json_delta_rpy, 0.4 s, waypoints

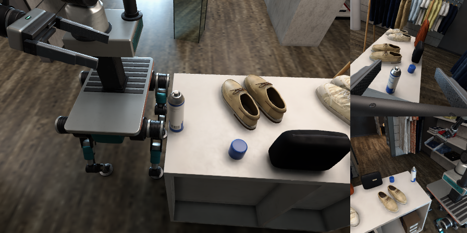R 345 166 369, -4 93 -36, 98 11 16, 121. Camera 777 387 679, -60 -5 -79, -7 100 -1

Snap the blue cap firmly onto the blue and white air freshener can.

{"arm": {"position": {"x": 11.4, "y": 99.6, "z": -53.5}, "rotation": {"roll": -12.3, "pitch": 3.9, "yaw": -10.9}, "grip": 0.90}}
